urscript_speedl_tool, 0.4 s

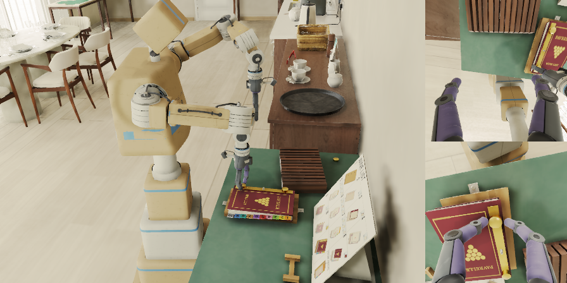R 69 932 1320, -1 100 0, 43 0 90, 29, tips 0 -23 146, 0 22 146. L 141 703 1532, 0 100 0, -4 0 -100, 126, tips 0 75 146, 0 -74 147. Base. Camera 1007, -3 48 88, 100 6 0

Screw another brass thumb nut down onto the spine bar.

speedl(in_tool([-0.001, -0.001, -0.002, 0.00, -0.01, -2.07]), a=5) # right
rq_move(197) # right
set_thumb([0.000, 0.000, 0.000]) # right
set_index([0.000, 0.000, 0.000]) # right
speedl(in_tool([0.000, 0.000, 0.000, 0.00, 0.00, 0.00]), a=5) # left
rq_move(0) # left
set_thumb([0.000, 0.000, 0.000]) # left
set_index([0.000, 0.000, 0.000]) # left
set_base([0.000, 0.000, 0.000])
